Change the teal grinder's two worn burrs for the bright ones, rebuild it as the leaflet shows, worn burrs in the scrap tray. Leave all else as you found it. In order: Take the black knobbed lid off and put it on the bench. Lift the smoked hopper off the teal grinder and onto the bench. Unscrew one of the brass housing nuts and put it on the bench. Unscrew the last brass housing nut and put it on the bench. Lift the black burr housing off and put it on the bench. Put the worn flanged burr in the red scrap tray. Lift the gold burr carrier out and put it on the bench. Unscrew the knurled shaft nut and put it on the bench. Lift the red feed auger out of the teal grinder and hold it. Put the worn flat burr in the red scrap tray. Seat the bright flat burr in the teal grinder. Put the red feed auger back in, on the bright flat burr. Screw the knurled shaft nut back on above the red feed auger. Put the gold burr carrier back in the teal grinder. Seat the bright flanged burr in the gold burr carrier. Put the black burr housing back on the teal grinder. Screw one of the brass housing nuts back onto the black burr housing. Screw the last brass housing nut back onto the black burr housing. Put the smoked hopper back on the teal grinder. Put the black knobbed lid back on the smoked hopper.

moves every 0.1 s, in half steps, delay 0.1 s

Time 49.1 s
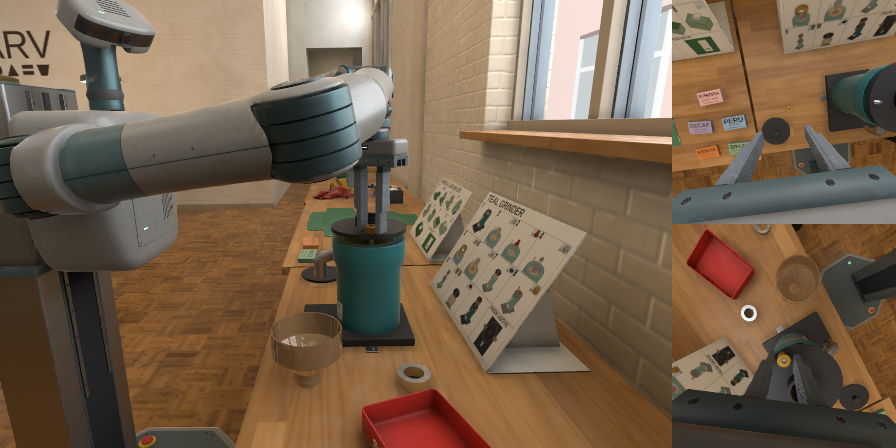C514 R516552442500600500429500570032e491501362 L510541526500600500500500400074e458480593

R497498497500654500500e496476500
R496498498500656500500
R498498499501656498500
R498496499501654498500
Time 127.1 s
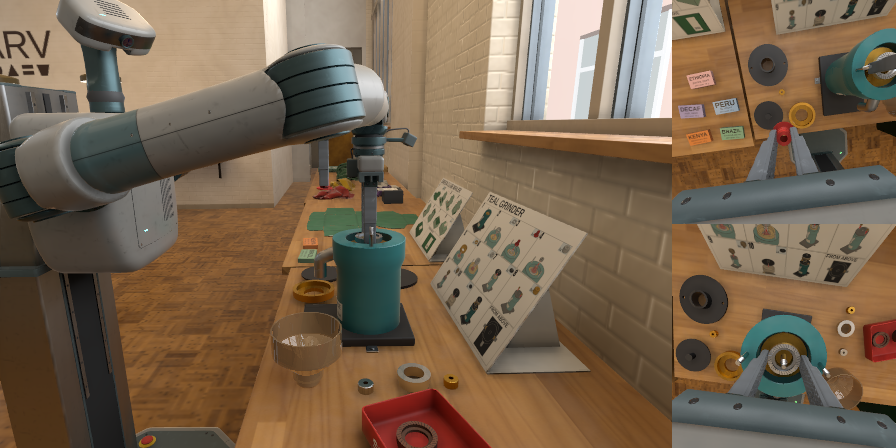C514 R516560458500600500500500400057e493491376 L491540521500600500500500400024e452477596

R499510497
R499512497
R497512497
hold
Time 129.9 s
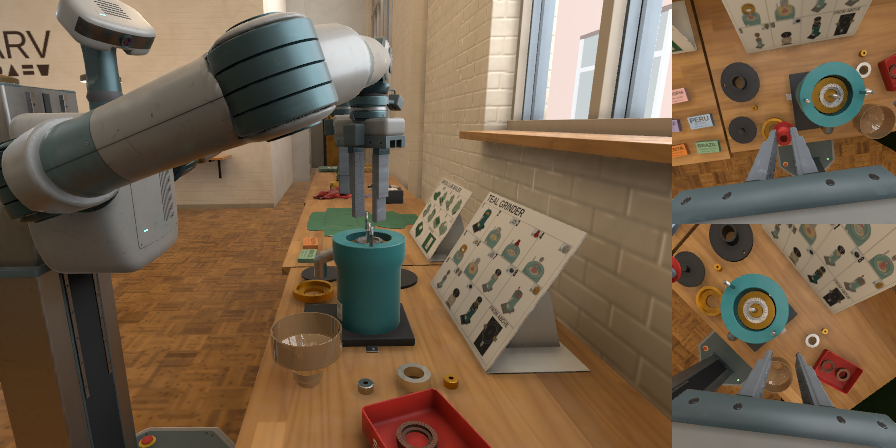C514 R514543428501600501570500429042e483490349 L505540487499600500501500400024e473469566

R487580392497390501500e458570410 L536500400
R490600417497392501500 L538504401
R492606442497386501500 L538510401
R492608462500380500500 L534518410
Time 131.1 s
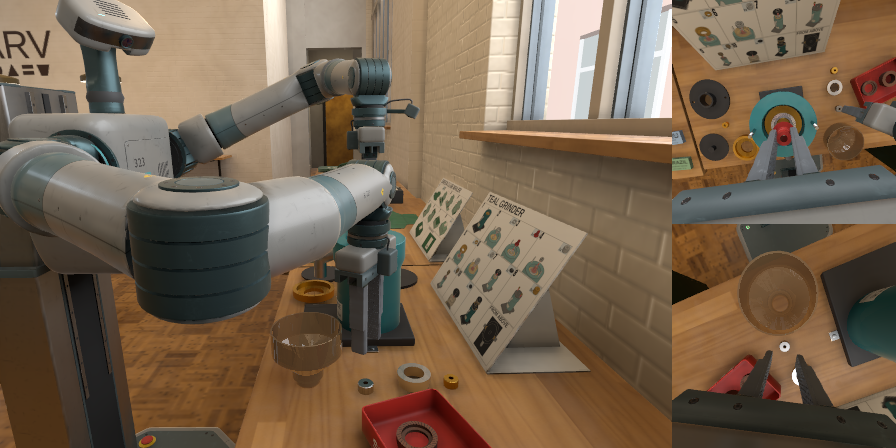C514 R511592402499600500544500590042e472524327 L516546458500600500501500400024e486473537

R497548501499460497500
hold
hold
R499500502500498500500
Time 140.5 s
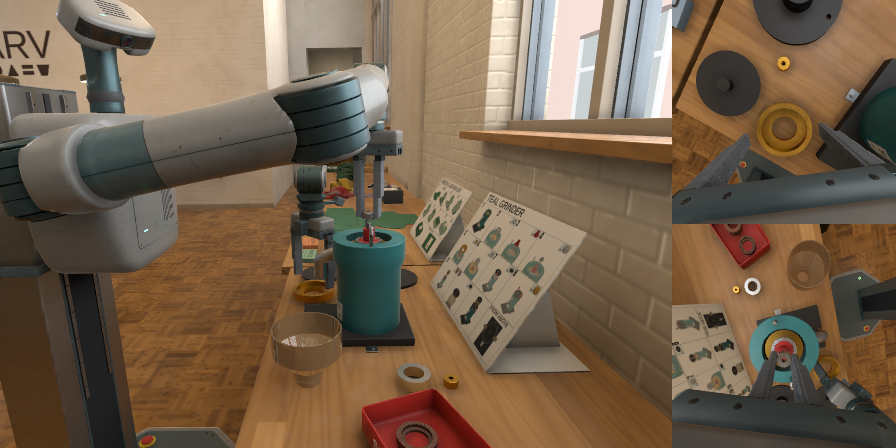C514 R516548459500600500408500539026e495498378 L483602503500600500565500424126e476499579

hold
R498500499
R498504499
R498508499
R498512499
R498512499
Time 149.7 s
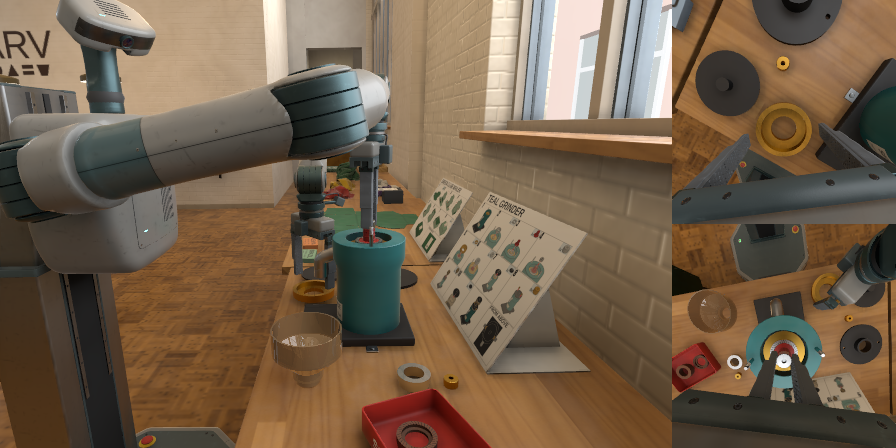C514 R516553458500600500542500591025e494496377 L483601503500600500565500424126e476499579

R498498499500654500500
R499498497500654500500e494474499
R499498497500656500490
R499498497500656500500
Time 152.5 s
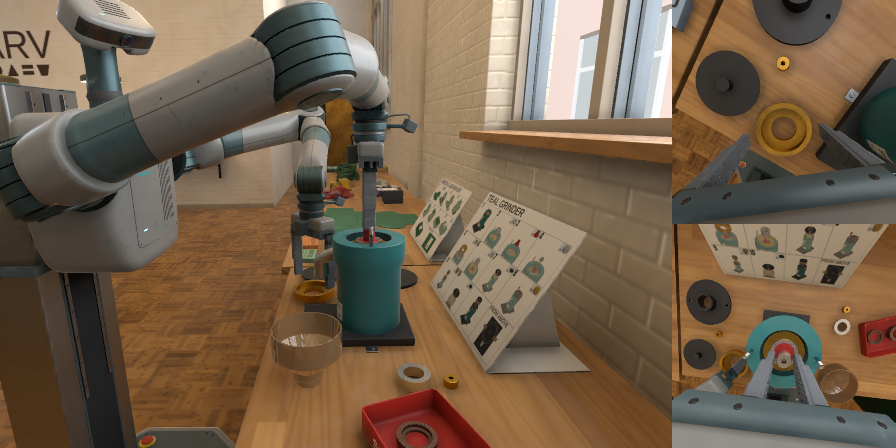C514 R516553459500600500509500400034e490482377 L483602503500600500565500424126e476499579

R496498498500346500500e511534500
R499498497500346500500
R499498497500346500500
R499498497498344499500
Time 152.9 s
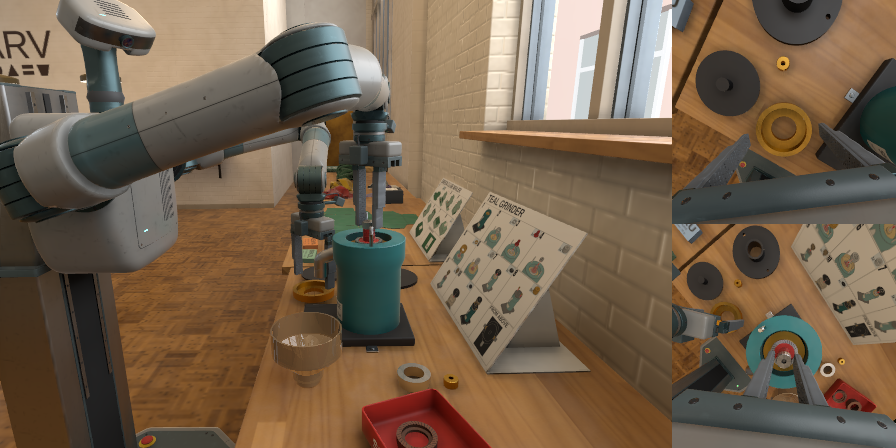C514 R516553459500600500579501439034e492487377 L483602503500600500565500424126e476499579

R498498499500344500500e509530504
R496500498500344500500
R496500498500346500500
R496500498500346500500e507528503
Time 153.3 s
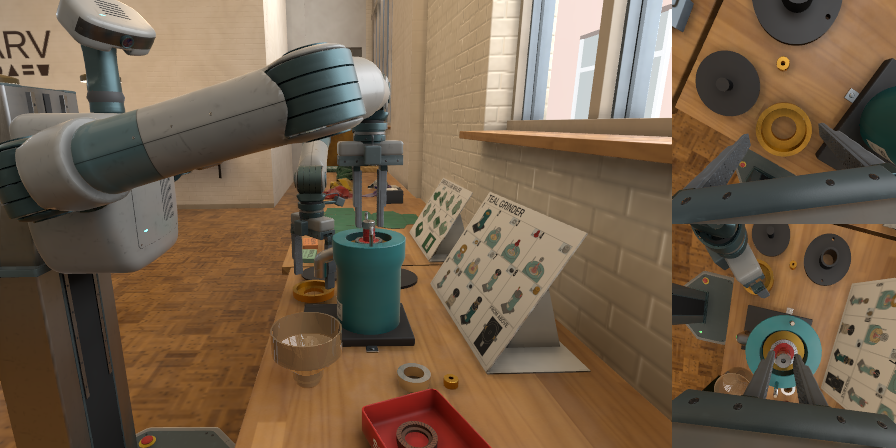C514 R516553459500600500598500518034e493491377 L483601503500600500565500424126e476499579

R498498499501346498500
R498498499500344500500
R498498499500344500500e506524502
R498498499500344500500
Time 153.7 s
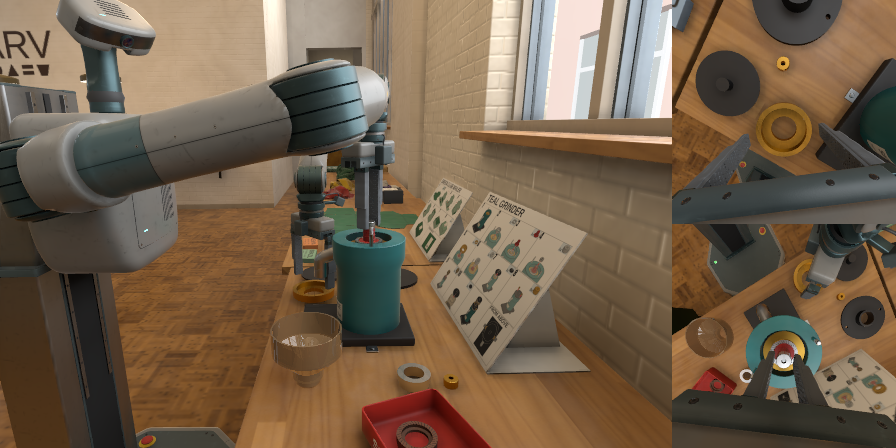C514 R516553459500600500553500585034e494496377 L483602503500600500565500424126e476499579

R499498497500346500500
R496498498500346500500
R498498499500346500500e504522502
R498498499500344500500
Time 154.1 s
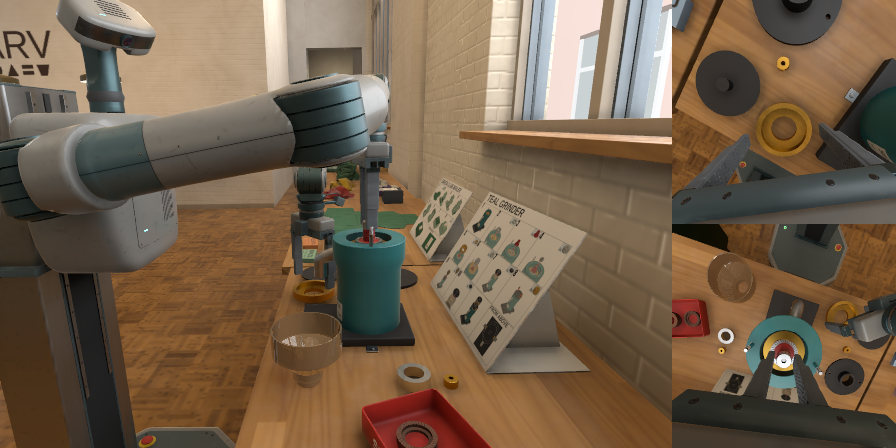C514 R516553459500600500473500596034e495499377 L483602503500600500565500424126e476499579

R498498499500352500500
R496498498500390500500
hold
hold
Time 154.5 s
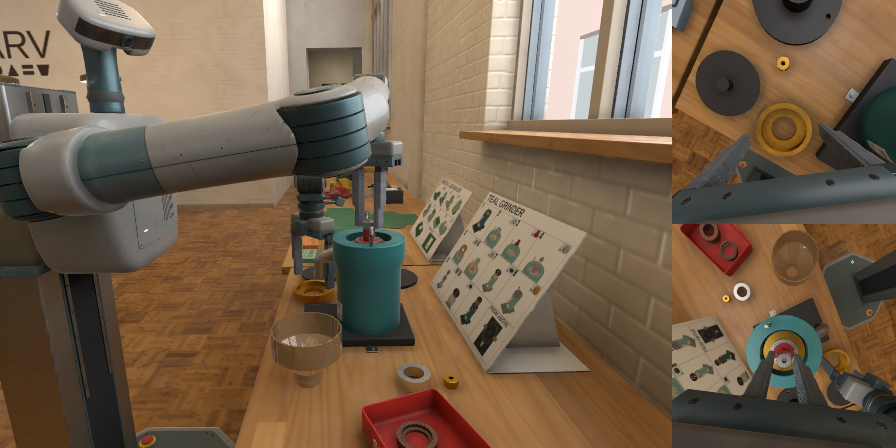C514 R516553459500600500413500550034e495502378 L483602503500600500565500424126e476499579

hold
hold
hold
R499498497500546500482e499492502
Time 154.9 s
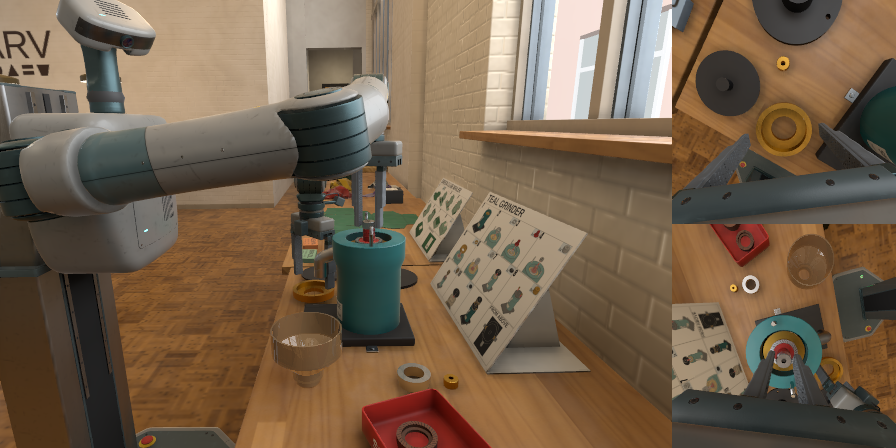C514 R516553459500600500408500539034e495503378 L483602503500600500565500424126e476499579

R499498497500592500500
R498498499500630500500
R498498499500646500500e496480498
R498498499500652500500
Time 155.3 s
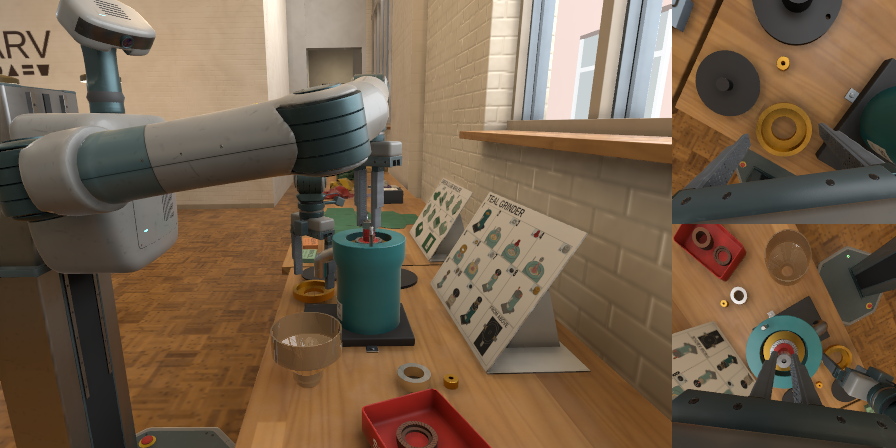C514 R516553459500600500428500569024e495501378 L483602503500600500565500424126e476499579

R498498499501654498500
R498498499501656498500e496480498
R498498499501656498500
R498498499501656498500
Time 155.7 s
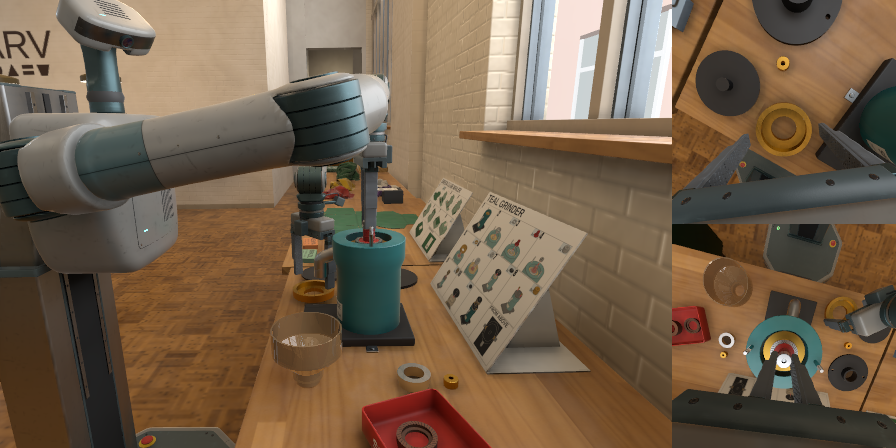C514 R516553459500600500501500600024e495498377 L483601503500600500565500424126e476499579

R498498499500656500500e496478500
R498498499500654500500
R498498499500654500500
R498498499501654498500e493472501
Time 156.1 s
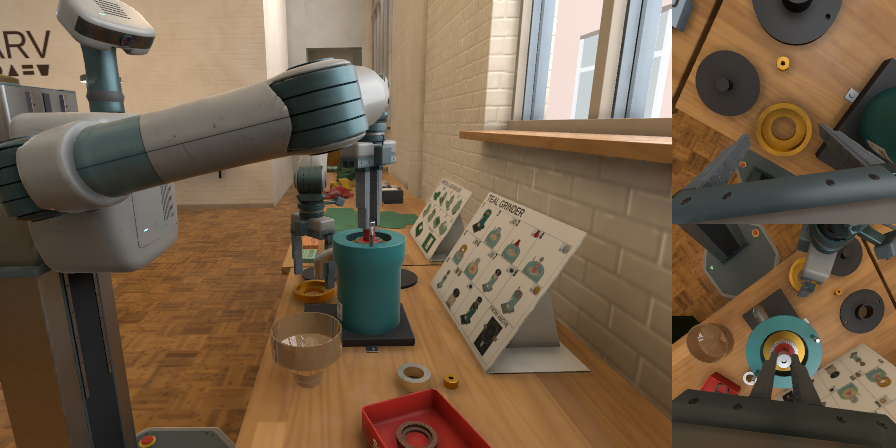C514 R516553458500600500575500566024e494494377 L483601503500600500565500424126e476499579

R498498499501656498500
R498498499501656498500
R498498499501656498500e493474501
R498498499500656500500
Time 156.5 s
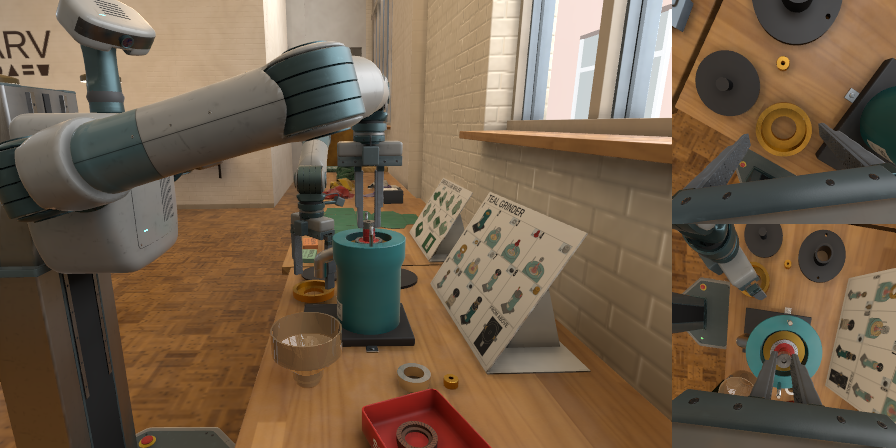C514 R516553458500600500599500490024e493490377 L483602503500600500565500424126e476499579

R498498499500656500500e491468505
R498498499501656498500
R498498499501654498500
R499498497500654500500e491468507
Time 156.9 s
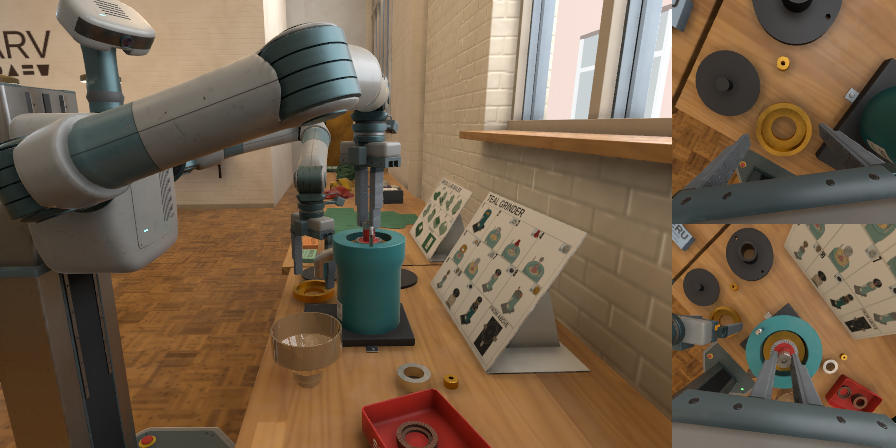C514 R516553459500600500559500419024e491485377 L483601503500600500565500424126e476499579

R499498497500654500500
R499498497498656499500
R499498497498656499500e488462512
R499498497498656499500
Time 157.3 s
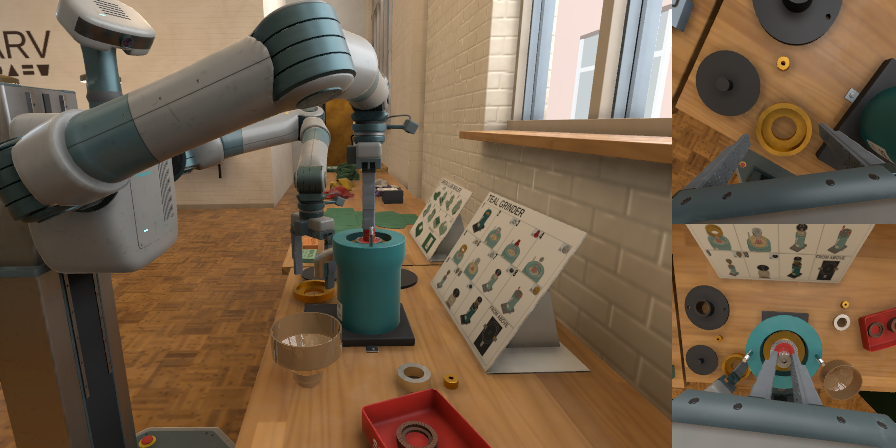C514 R516554459500600500481500402024e489480378 L483601503500600500565500424126e476499579

R499498497498656499500
R499498497498654499500e484458517
R499498497498640499500
R499498497498562499500
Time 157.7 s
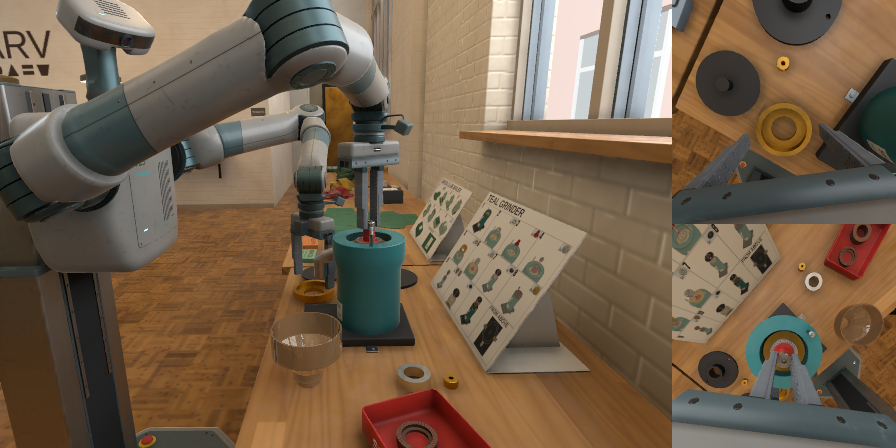C514 R516554459500600500414500448024e487474379 L483602503500600500565500424126e476499579

R499498497500474500510
R499498497500400500500e513530495
R499498497500364500500
R497498497500352500500
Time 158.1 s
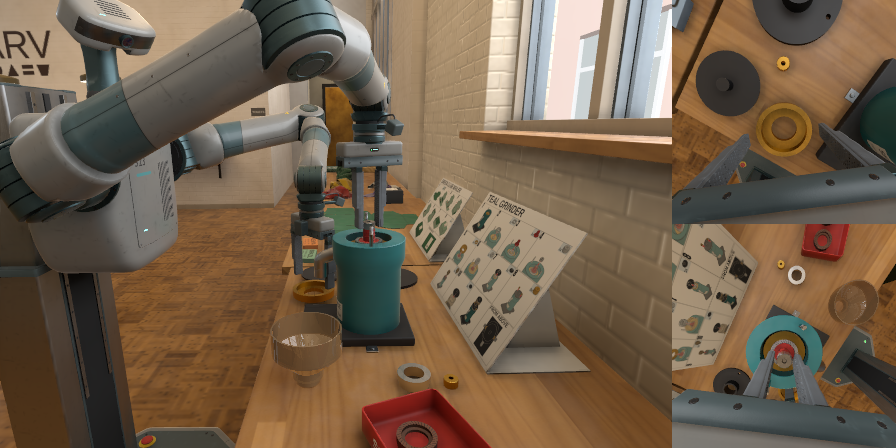C514 R516554459500600500409500458034e487473379 L483602503500600500565500424126e476499579

R496498498500348500500e517544492
R498498499500346500500
R498500499500346500500
R498500499500346500500e513538499
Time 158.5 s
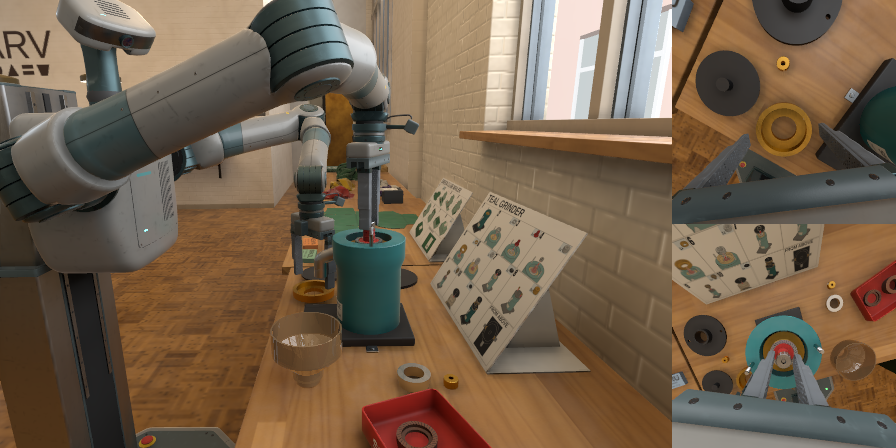C514 R516553458500600500467500405034e489479378 L483602503500600500565500424126e476499579

R498500499500346500500
R498498499500346500500
R496498498500344500500e511534500
R497498497500344500500
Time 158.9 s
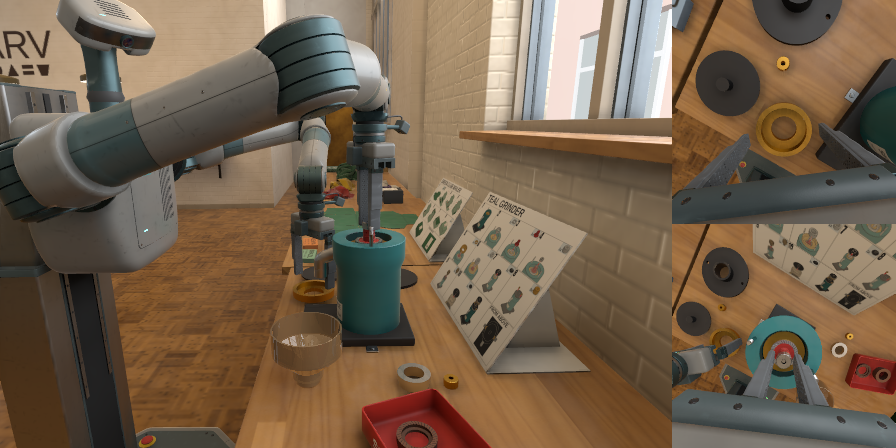C514 R516554459500600500548500412034e491485377 L483602503500600500565500424126e476499579

R499498497500344500500
R499498497500346500500e510532502
R498498499500346500500
R498498499501346498500
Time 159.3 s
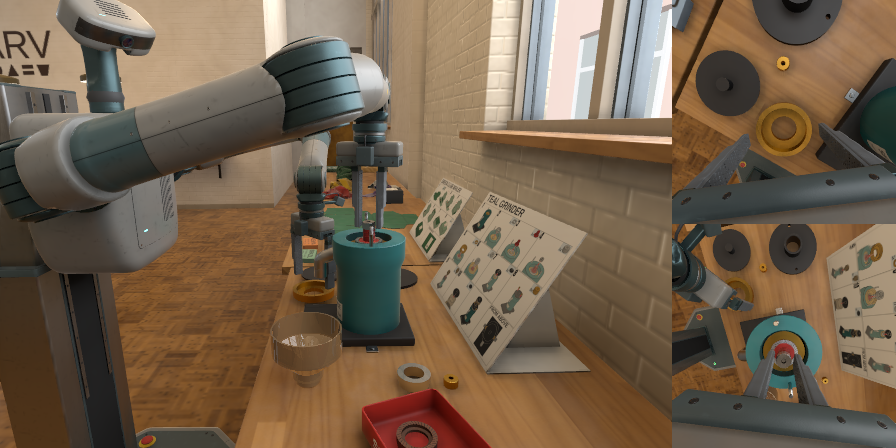C514 R516554458499600500597501476034e493490377 L483601503500600500565500424126e476499579

R496500498500346500500e507528503
R496500498500346500500
R498498499500360500500
R498498499500432500500
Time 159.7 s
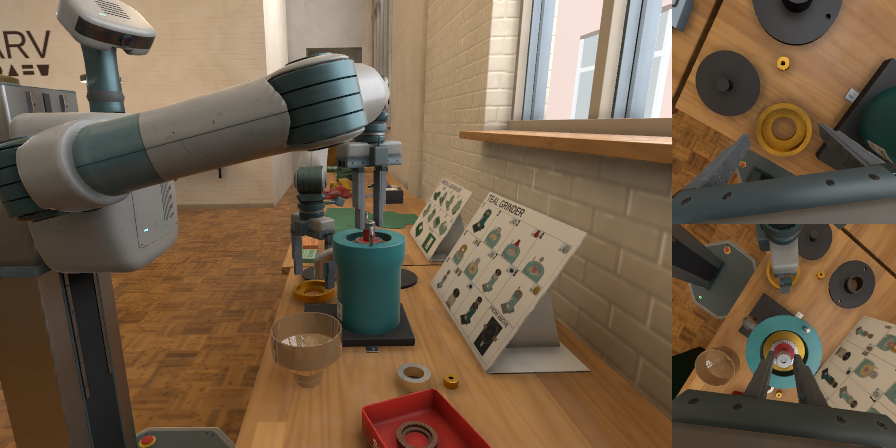C514 R516554458500600500583500555034e494494377 L483602503500600500565500424126e476499579

R498498499501518498482e499496502
R499498497501588498500
R498498499501622498500
R498498499501634498500e496480500
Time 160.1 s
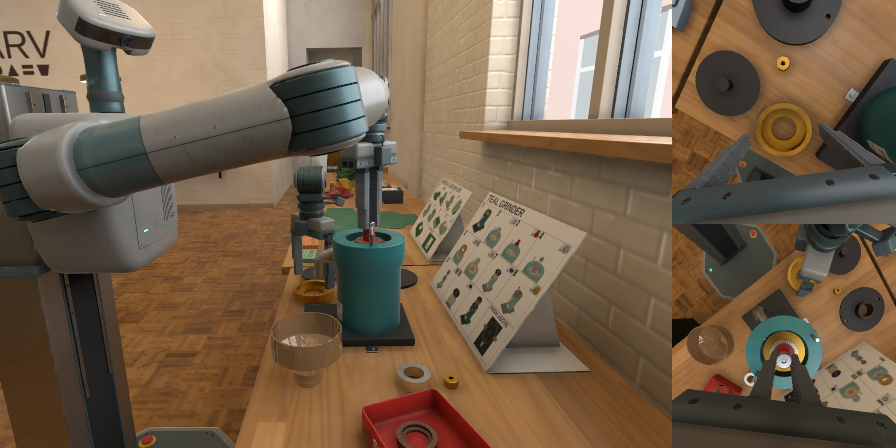C514 R516554458500600500575500567024e494495377 L483602503500600500565500424126e476499579

R498498499501638498500
R498498499501640498500e495476502
R498498499501640498500
R499498497500640500500e492470503
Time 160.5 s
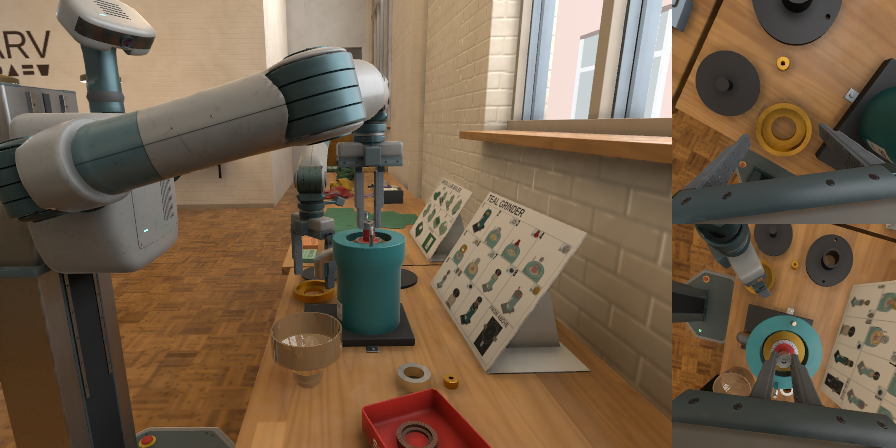C514 R516554459500600500600500500024e493491377 L483601503500600500565500424126e476499579

R499498497500640500500
R499498497500640500500
R499498497500640500500
R499498497500640500500e493474506
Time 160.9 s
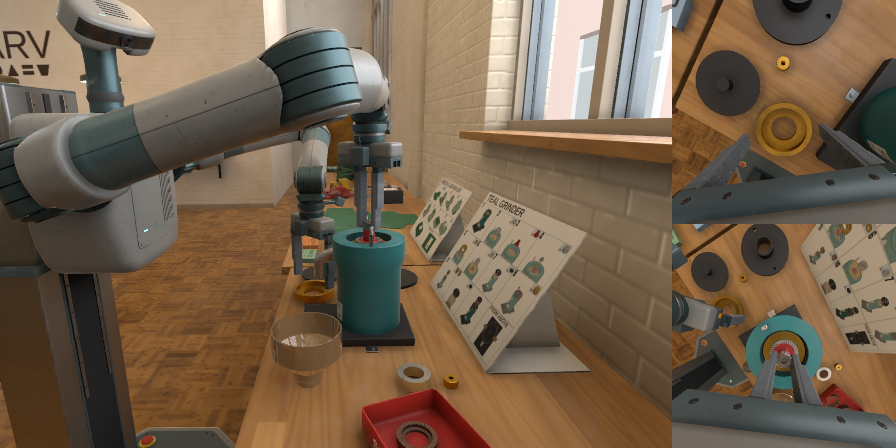C514 R516554459500600500573500432024e492487377 L483602503500600500565500424126e476499579

R499498497500640500500
R499498497498640499500
R499498497498636499500e490468509
R498498499500500500500
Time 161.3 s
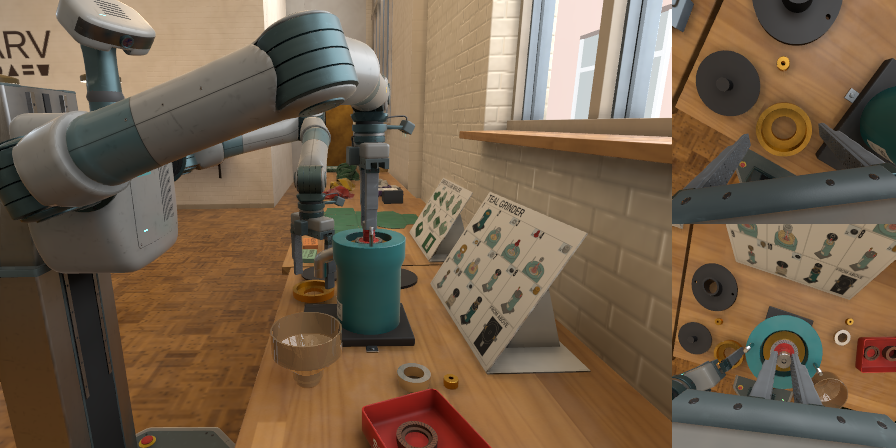C514 R516554459500600500508500400024e490483377 L483601503500600500565500424126e476499579

hold
hold
hold
hold
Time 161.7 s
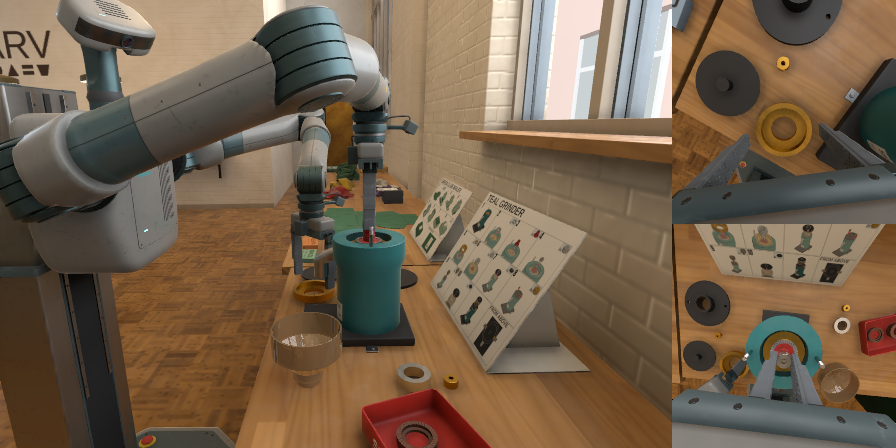C514 R516554459499600500501500400024e490482378 L483602503500600500565500424126e476499579

R496498498500500500490 L498500499
R497498497501542498500 L496516498
R499498497501580498500e495482502 L496534498
R499498497501582498500 L496546498
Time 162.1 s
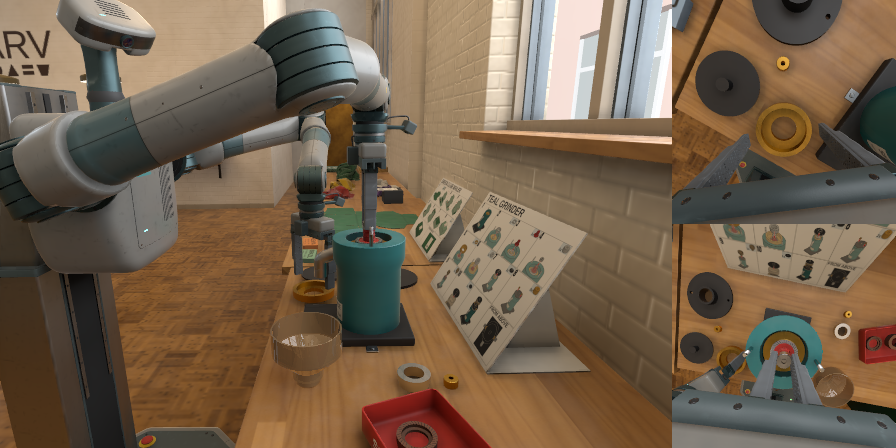C514 R516554459500600500503500400024e490482377 L483602503500600500565500424126e477499579

R499498497500556500513 L496548498
L498534499
hold
hold
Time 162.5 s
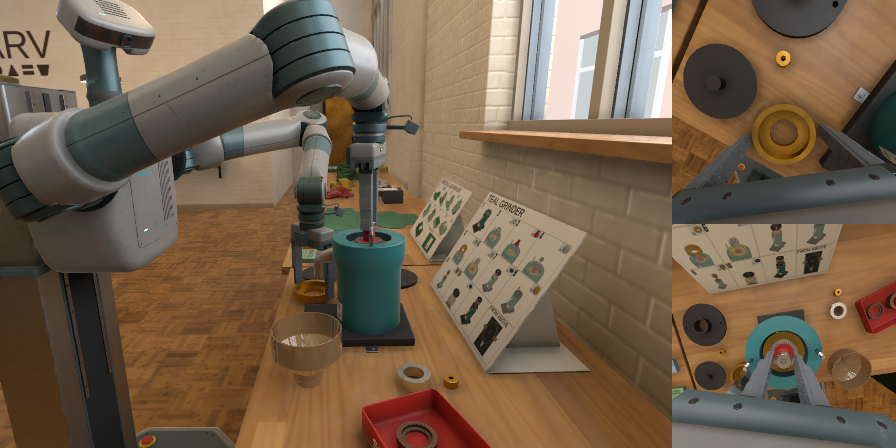C514 R516554458500600500469500405037e490480378 L483609503500600500565500424126e478504578

R496492498 L496500498500500500476
R497466497
R501440487 L498496499
R512430451501496498500
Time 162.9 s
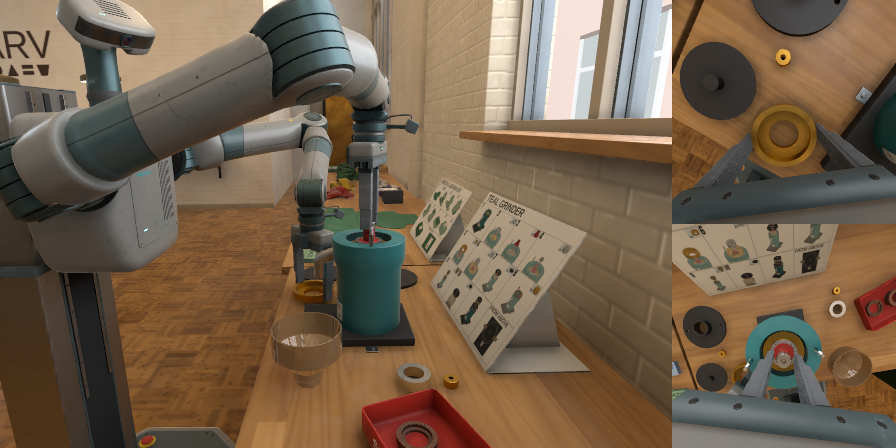C514 R516553458500600500468500405037e489479378 L483610503500600500565500424111e478505578

R526440409501492498500
R535462373500490500500e472500403 L499494497
R540480356500488500537e471512396 L500486496
R542492351500486500500e469518395 L499462497
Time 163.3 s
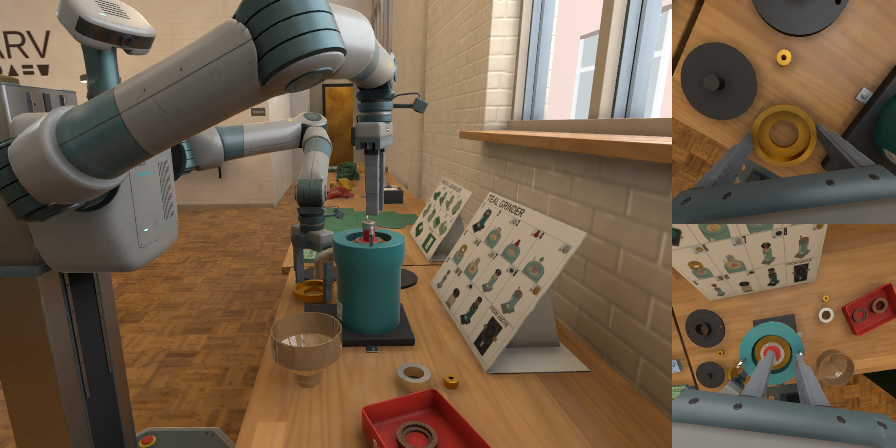C514 R520543448501600500471501404037e486476369 L483610503499600500565500424111e478505578

R544500351500486500500e471528400 L498434499
R541522359500486500500e474536408 L498400499
R536550370500488500500 L499374497
R529586393498488499500 L500358496e466406507
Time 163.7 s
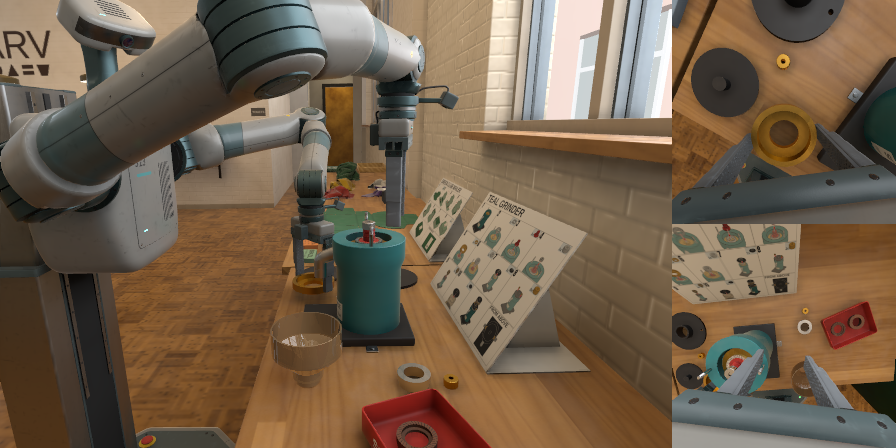C514 R527543425500600501478501402074e481480353 L483602503500600500565500424111e476500580

R522614418498486499500 L501352494e464410508
R515636444498484499500 L503350493e462410503
R510646461498482499500 L504350491e462416501
R507650475498482499500 L507350488e465418496
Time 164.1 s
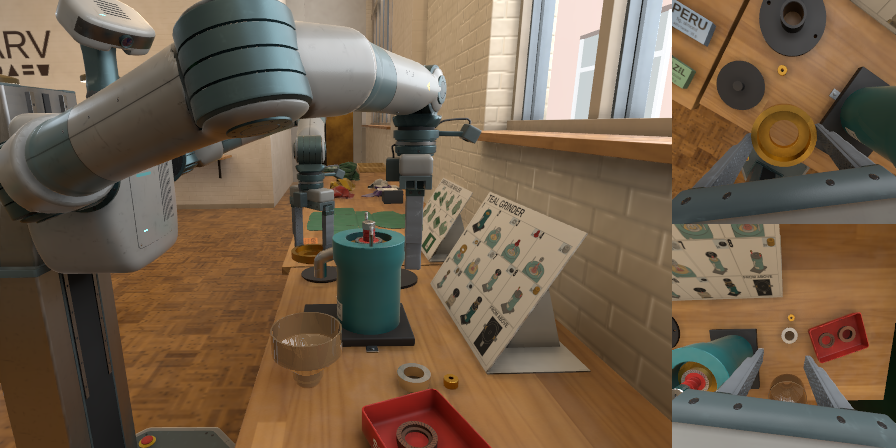C514 R531559411500600501485501401074e479490343 L483580502500600500565500424111e471485581

R503652484500482500500 L510350482e470424489
R500652489500484500500 L517354475e477428477
R499648493501486498500 L525360463e487432464
R499626497501488498500 L540382443e507440442
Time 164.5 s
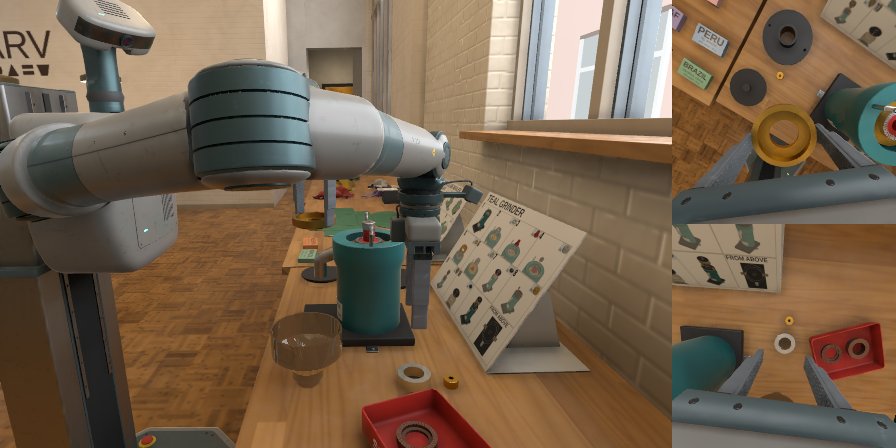C514 R532583407499600500495500400074e481502340 L485558500500600500565500424111e465473580

R498598499 L555406423e530452419
R497560501501494498500 L570440404e550468399
R498532499 L579468392e561484387
L584488386e566498380
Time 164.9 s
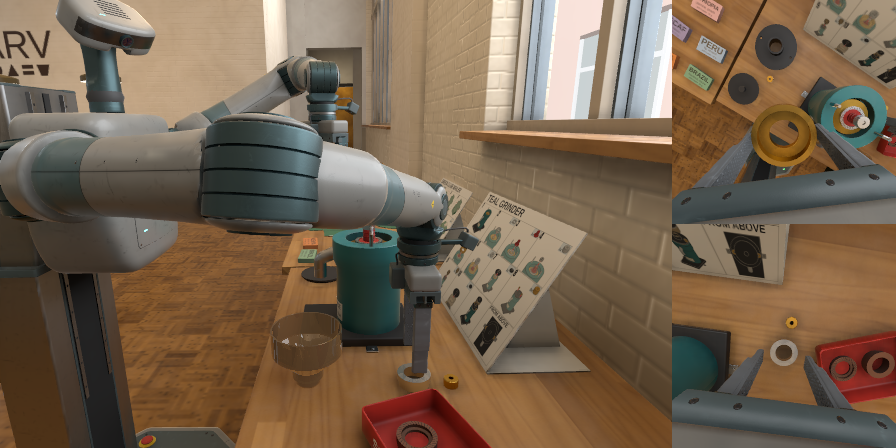C514 R532600407500600500500500400074e482511341 L493542489499600500565501424111e468464570

L586496385e564506377
L587502383e561512374
L583510388
L568522407
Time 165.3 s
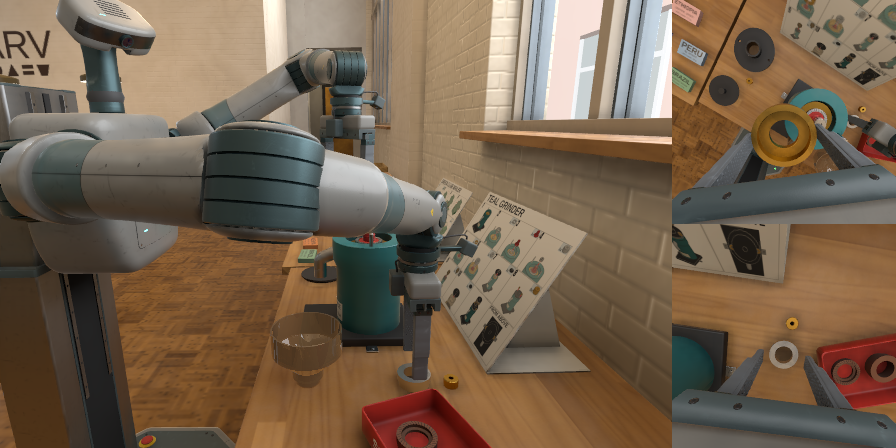C514 R532602407500600501501501400074e482512341 L506540472498600501565502424111e478464551

L551532432
L530528461
hold
hold
